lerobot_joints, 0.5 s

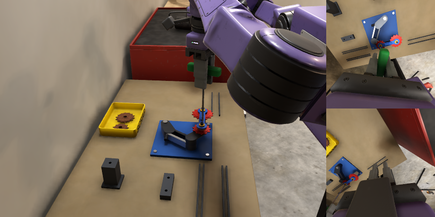R joints 171 94 38 131 -11 -150 143, 333 -350 186, 0 0 -100, -61 -79 0, 17. L joints 110 13 96 101 -29 -119 -86, 368 -49 195, 0 0 -100, -58 -81 0, 21. Torso joints 691. Base. Camera 479 593 506, -2 -86 -51, -100 4 -3
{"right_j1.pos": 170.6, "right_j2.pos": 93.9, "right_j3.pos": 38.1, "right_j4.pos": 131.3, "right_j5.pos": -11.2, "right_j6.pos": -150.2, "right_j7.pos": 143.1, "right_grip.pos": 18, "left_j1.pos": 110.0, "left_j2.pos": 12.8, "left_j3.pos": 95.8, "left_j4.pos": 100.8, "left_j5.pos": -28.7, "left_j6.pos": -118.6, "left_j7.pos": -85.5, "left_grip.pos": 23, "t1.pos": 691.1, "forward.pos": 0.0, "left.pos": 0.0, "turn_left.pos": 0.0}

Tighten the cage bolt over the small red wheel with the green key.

{"right_j1.pos": 170.6, "right_j2.pos": 94.0, "right_j3.pos": 38.1, "right_j4.pos": 131.3, "right_j5.pos": -11.2, "right_j6.pos": -150.3, "right_j7.pos": 143.2, "right_grip.pos": 18, "left_j1.pos": 128.5, "left_j2.pos": 12.4, "left_j3.pos": 78.9, "left_j4.pos": 101.2, "left_j5.pos": -23.0, "left_j6.pos": -98.7, "left_j7.pos": -26.0, "left_grip.pos": 0, "t1.pos": 691.1, "forward.pos": -0.2, "left.pos": 0.0, "turn_left.pos": 0.0}
